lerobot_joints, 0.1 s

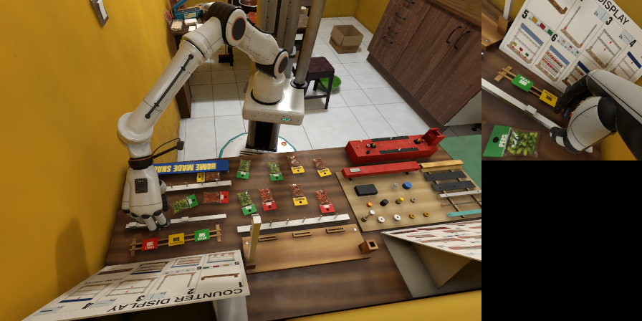R joints 31 45 73 -126 -49 120, 750 -283 63, 0 0 -100, 96 27 0, 27, tips 21 42 176, 34 90 178, 9 91 178, -14 57 94, -31 56 85. Torso joints 473. Base. Camera 999 11 743, -60 -9 -79, -16 99 1
{"j1.pos": 31.0, "j2.pos": 45.4, "j3.pos": 72.8, "j4.pos": -126.4, "j5.pos": -49.1, "j6.pos": 120.1, "grip.pos": 20, "thumb_x.pos": 21.5, "thumb_y.pos": 41.9, "thumb_z.pos": 176.4, "index_x.pos": 33.6, "index_y.pos": 90.4, "index_z.pos": 177.8, "middle_x.pos": 9.2, "middle_y.pos": 90.8, "middle_z.pos": 178.1, "ring_x.pos": -14.1, "ring_y.pos": 57.1, "ring_z.pos": 93.7, "little_x.pos": -30.6, "little_y.pos": 55.6, "little_z.pos": 84.7, "t1.pos": 473.5, "forward.pos": 0.0, "left.pos": 0.0, "turn_left.pos": 0.0}

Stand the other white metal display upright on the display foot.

{"j1.pos": 31.0, "j2.pos": 45.6, "j3.pos": 73.0, "j4.pos": -126.1, "j5.pos": -48.7, "j6.pos": 119.5, "grip.pos": 20, "thumb_x.pos": 20.7, "thumb_y.pos": 42.0, "thumb_z.pos": 176.6, "index_x.pos": 33.6, "index_y.pos": 90.5, "index_z.pos": 177.8, "middle_x.pos": 9.2, "middle_y.pos": 91.3, "middle_z.pos": 177.8, "ring_x.pos": -14.2, "ring_y.pos": 57.1, "ring_z.pos": 93.7, "little_x.pos": -30.3, "little_y.pos": 55.7, "little_z.pos": 84.8, "t1.pos": 473.4, "forward.pos": 0.0, "left.pos": 0.0, "turn_left.pos": 0.0}
